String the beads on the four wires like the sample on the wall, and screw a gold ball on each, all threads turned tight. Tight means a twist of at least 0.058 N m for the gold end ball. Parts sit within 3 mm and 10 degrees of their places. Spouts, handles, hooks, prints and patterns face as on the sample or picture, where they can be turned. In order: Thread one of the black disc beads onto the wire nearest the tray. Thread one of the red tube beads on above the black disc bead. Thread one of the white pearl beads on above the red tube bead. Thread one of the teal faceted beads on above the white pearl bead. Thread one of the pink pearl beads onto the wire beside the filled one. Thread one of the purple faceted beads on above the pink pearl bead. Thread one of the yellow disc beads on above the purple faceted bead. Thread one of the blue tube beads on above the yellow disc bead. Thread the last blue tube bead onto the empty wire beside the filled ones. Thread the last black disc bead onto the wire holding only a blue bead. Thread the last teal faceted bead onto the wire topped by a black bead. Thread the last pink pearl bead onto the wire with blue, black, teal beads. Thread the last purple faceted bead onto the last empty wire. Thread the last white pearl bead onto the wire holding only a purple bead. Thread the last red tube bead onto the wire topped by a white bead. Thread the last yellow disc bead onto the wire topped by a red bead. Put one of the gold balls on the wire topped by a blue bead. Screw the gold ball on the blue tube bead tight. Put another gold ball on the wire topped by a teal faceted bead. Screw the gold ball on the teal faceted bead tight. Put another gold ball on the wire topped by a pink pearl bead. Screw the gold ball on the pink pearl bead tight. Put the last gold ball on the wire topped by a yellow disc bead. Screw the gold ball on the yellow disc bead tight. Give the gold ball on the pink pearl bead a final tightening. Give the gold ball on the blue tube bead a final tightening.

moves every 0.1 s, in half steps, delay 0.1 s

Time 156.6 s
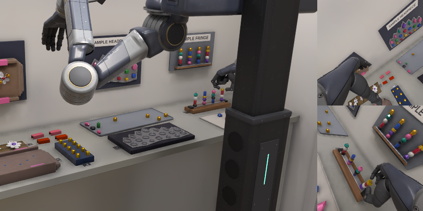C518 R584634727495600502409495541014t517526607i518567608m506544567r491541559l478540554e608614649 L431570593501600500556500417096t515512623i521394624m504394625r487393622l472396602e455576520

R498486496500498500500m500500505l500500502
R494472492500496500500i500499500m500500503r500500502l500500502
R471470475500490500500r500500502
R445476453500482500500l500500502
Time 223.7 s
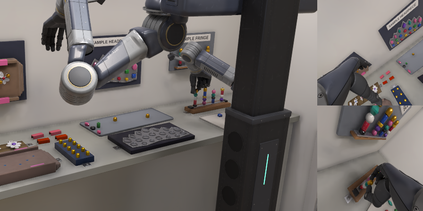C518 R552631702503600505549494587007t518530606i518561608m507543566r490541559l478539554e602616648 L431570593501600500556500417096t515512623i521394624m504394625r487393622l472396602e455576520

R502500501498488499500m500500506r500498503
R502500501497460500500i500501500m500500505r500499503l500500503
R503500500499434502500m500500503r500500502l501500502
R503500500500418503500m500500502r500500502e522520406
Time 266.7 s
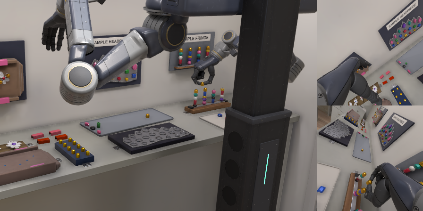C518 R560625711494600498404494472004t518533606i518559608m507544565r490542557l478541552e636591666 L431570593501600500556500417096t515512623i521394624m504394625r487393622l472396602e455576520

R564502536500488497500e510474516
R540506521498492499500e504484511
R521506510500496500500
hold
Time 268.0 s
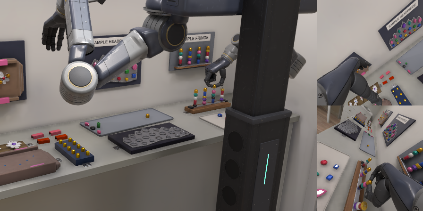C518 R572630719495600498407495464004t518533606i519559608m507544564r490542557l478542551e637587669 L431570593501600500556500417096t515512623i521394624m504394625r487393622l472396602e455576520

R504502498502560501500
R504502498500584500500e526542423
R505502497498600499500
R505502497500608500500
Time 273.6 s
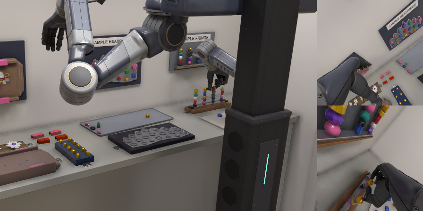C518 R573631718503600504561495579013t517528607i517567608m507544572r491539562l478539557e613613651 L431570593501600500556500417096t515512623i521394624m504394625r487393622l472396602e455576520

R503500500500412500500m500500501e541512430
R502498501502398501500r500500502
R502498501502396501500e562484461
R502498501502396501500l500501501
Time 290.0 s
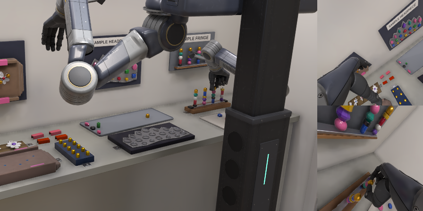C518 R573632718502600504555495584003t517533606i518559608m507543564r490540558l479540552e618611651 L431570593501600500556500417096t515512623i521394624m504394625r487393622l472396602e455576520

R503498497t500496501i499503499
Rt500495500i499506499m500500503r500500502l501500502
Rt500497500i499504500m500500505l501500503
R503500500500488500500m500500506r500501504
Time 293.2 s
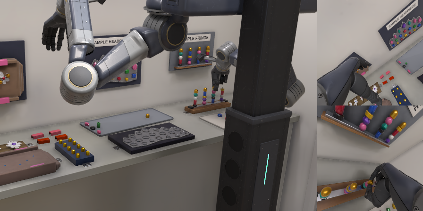C518 R574632718500600504513496599003t517533606i518558608m507544564r490541557l479541552e629609644 L431570593501600500556500417096t515512623i521394624m504394625r487393622l472396602e455576520

R501498496500576497500t500499500i500501500r500500501e444494557
R500498497500544497500t500497501i500502500
R501498498t500496500i500503499
Rt500495500i500504499
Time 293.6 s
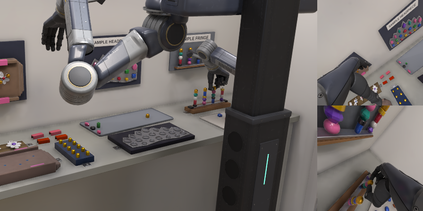C518 R573632718503600504563495578005t517532607i518560609m507544565r490541558l478541553e617610655 L431570593501600500556500417096t515512623i521394624m504394625r487393622l472396602e455576520

Ri499506499m500500504r500499503l501499502
R501500498500496500500t500498500m500500506r500498503l501498503
R502500501500472500500m500500506r500500505l501498503
R502500501500444500500m499500505r500500504l501498503e542506460
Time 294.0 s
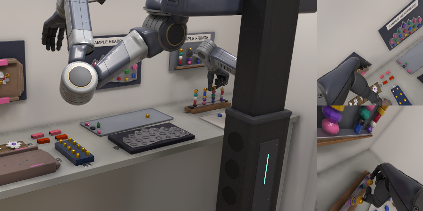C518 R573632718503600504562495578013t517527607i517566608m507543568r490540560l479540554e617610655 L431570593501600500556500417096t515512623i521394624m504394625r487393622l472396602e455576520

R503500500500418500500m499500504l500500502
R503498500500400500500i500499500r500500502l500500502e576488441
R502496501500392503500r500500502
R500498503500392503500l500500501e594446482
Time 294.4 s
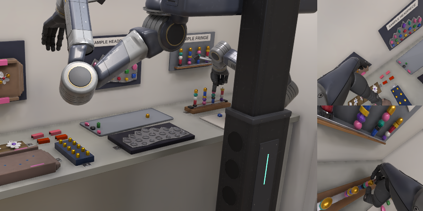C518 R573632718502600505509495600013t517527607i517567608m506543574r490540564l479538557e629610644 L431570593501600500556500417096t515512623i521394624m504394625r487393622l472396602e455576520

R499500502500398503500l500501501
R502500501499404502500t500501500r500501501l500501501
R502498501499406502500t500505500i501495500
R502498501500408503500
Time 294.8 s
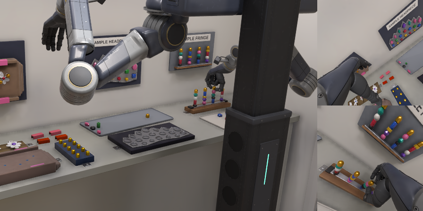C518 R573632718498600503436496576013t517527607i517566608m506543574r490540566l478539559e647596645 L431570593501600500556500417096t515512623i521394624m504394625r487393622l472396602e455576520

R502496501500408503500i500495500
R499496502499404502500t500502500i500495500
R497496500500402503500i499500500
R496496499500410503500t500502500i500501500
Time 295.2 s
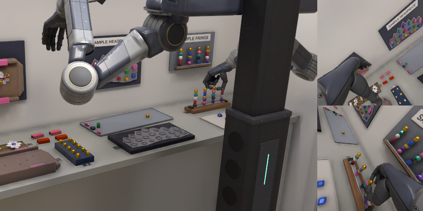C518 R573632719496600500401496516005t517532607i518562608m506543574r490540566l478539559e649585658 L431570593501600500556500417096t515512623i521394624m504394625r487393622l472396602e455576520

R497498497502436501500
R500498497502494501500t500501499i501496499e498496506
R501498498500550500500t500503497i501493497m500500497r500500497l501500498e529512459
R503500497501584498500t500505497i501492497
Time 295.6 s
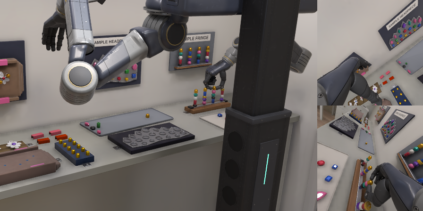C518 R572632719495600499403495475005t518532607i518562608m506543574r490540566l478539559e643582667 L431570593501600500556499417096t515512623i521394624m504394625r487393622l472396602e455576520

R505500497501596498500t501505497m500500497r500500497l501500497
R504498498500596500500t501505498i501494498m500500497r500500497
R503498497500590500500m500500497r500500497l501500498
R501498496500588500500m500500497r500500497l500500498
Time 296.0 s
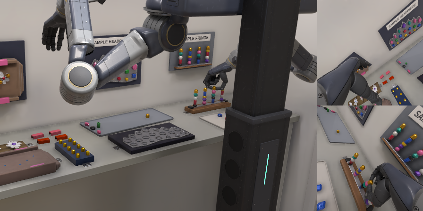C518 R573632719496600502409496541003t517533606i518559607m506543570r490540563l479539556e651588652 L431570593501600500556500417096t515512623i521394624m504394625r487393622l472396602e455576520

R501498496502590501500t501505498m500500497r500500497l500500498
R501498496503592500500
R500498497501598498500t501506498i501493497m501500497r500501497l500501498
R500498497501606498500
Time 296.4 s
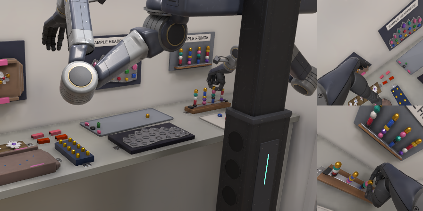C518 R573632719498600504455495589003t517533606i518559608m506543567r490540559l479539554e645599643 L431570593501600500556500417096t515512623i521394624m504394625r487393622l472396602e455576520

R500498497501610498500e403548534
R500498497501608498500t501504498i501495498l500500499
R500498497501592498500t500501499i500499499r500500501l500500501e424508559
R501498496501572498500t500499500i500501500m500500501
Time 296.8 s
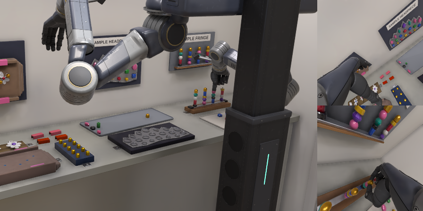C518 R574632718501600504534495594003t517533607i518559608m507543565r490541557l479540552e625610649 L431570593501600500556500417096t515512623i521394624m504394625r487393622l472396602e455576520

R501498498500540497500t500497500i500502499
R501498498t500496500i499503499
Rt500495501i499505499
Rt500497500i499506500m499500504r500499503l501499502
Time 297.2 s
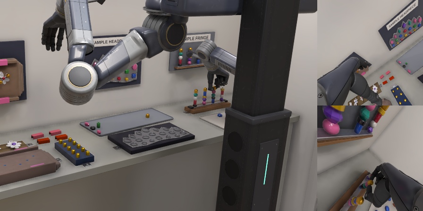C518 R573632718503600504563495578007t517530606i518561608m507543565r491541559l478540553e617609655 L431570593501600500556500417096t515512623i521394624m504394625r487393622l472396602e455576520

R501500498500498500500i499504500m499500506r500499504l500499504
R502500501500474500500m499500506r500499504
R503500503500444500500m500500505r499500504l500500504e545502462
R504498501500418500500l500500502e568496448
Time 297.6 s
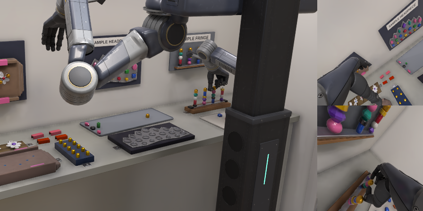C518 R573632718503600504556495583012t517527607i517567608m506543571r491540562l478539557e619610654 L431570593501600500556500417096t515512623i521394624m504394625r487393622l472396602e455576520

R503498500502400501500r500500502e582484444
R500498500500392503500i500499500r500500502l501500501
R500500500499392502500l501500501e594442482
R500500500500398500500
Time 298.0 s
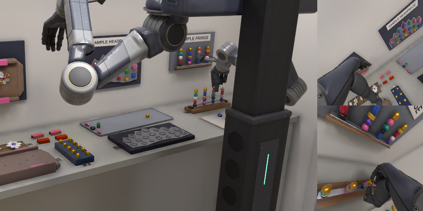C518 R573632718500600505488495599013t517527606i517567608m506543573r490540565l478539559e636606643 L431570593501600500556500417096t515512623i521394624m504394625r487393622l472396602e455576520

R502500501500406503500
R500498503500410503500t501505500i501495500m500501501
R500496503500412503500
R499496502499412502500i501495500
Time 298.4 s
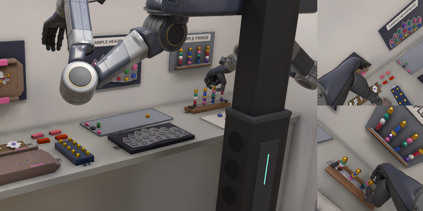C518 R573632718498600503424496565011t517528606i517565608m506543574r490540566l479539560e651589648 L431570593501600500556500417096t515512623i521394624m504394625r487393622l472396602e455576520

R499496502499408502500t500502500i500495500
R497496500500402503500i500495500
R497496497500408503500i499500500
R497498497502428501500t500500499i500498499m500500499r500500499
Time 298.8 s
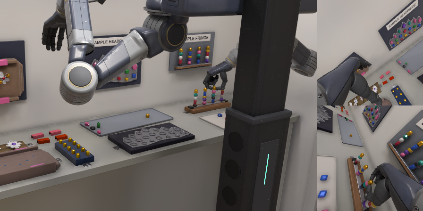C518 R572632719496600500400496500005t518532607i518560608m506544574r490540566l479539560e648582662 L431570593501600500556500417096t515512623i521394624m504394625r487393622l472396602e455576520

R501498498502482501500t500503497i501497497m500500497r500500497l500500498e491490516
R501498498500540500500t500504497i501494497
R504498498500578500500m500500497r500500497l501500497
R505498497500596500500t500505498i501493498m500500497r500500497e542520426
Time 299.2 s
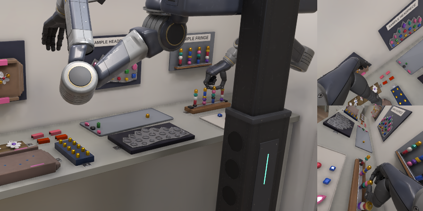C518 R572632719495600499401495485004t518533606i518559607m506544572r490540564l479539558e646581665 L431570593501600500556499417096t515512623i521394624m504394625r487393622l472396602e455576520

R504498498501596498500m500500497r500500497l501501498
R503498497500588500500i501493497m500500497r500500497l500500498
R501498496502584501500m500500497r500500497l500500498
R501500496502586501500
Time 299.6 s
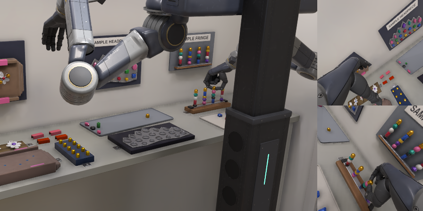C518 R573632719496600502415496552003t517533606i518559608m506544569r490540561l479540555e653585651 L431570593501600500556500417096t515512623i521394624m504394625r487393622l472396602e455576520

R500498497500588500500t501504498m500500497r500501497l500501498
R500498497501594498500
R500498497501602498500m500500497l500501498
R500498497501608498500
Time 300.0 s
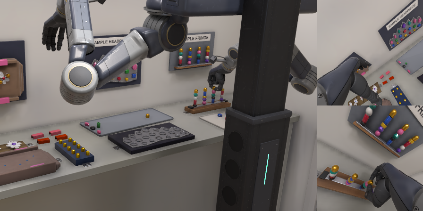C518 R573632719498600504466495594003t517533606i518559608m506544565r490540558l479540553e645598645 L431570593501600500556500417096t515512623i521394624m504394625r487393622l472396602e455576520

R500498497501610498500t501504498i501494497m500501498r500501499e399544545
R501498496501598498500t501502499i501497499m500501500
R501498496501582498500t500499500i500501500m500500501r500500501l500500501
R500498497500552497500t500498500i500502500r500499501
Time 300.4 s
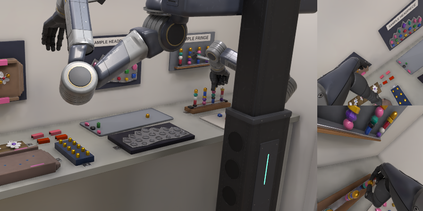C518 R574632718501600505543495590004t517533606i518559608m506545563r490541557l478541552e624609652 L431570593501600500556500417096t515512623i521394624m504394625r487393622l472396602e455576520

R501498498500522497500t500497500i499503500m500499501
Rt500496499i499503499
Rt500495500i499505499m500499504r500500502l500500502
R501500498t500498500m500500506l500500503
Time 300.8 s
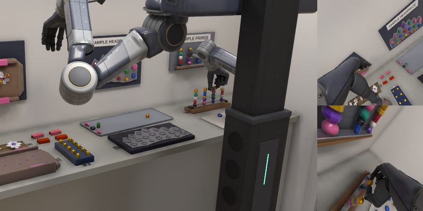C518 R573632718503600504563495577008t517530606i518562608m506544564r490540558l478541553e618609656 L431570593501600500556500417096t515512623i521394624m504394625r487393622l472396602e455576520

R501500498500480500500m500500506r500501505l501498505e519496493
R502500501500452500500m500500506r500500504
R503500503500424500500e563496451
R503500500499404502500m500500503r500500502l500500502e581484445
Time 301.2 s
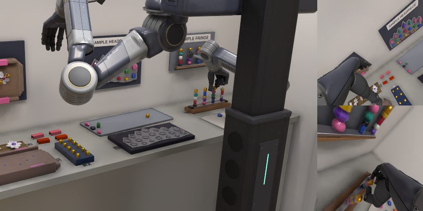C518 R573632718503600505549494587012t517528606i517566607m506543571r491541562l479539557e622608653 L431570593501600500556500417096t515512623i521394624m504394625r487393622l472396602e455576520

R503498500499394502500r500500502
R502498501502392501500e596442474
R499498502502396501500r499500502
R500500500499406502500
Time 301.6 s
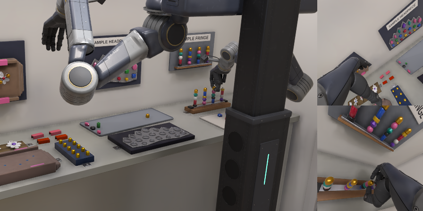C518 R573632718500600505474495596012t517528606i517566608m506543574r491540565l479539559e642601644 L431570593501600500556500417096t515512623i521394624m504394625r487393622l472396602e455576520

R502498501499412502500t500505500i500495500
R502496501500416503500
R500496503500416503500
R499498502499412502500i501495500
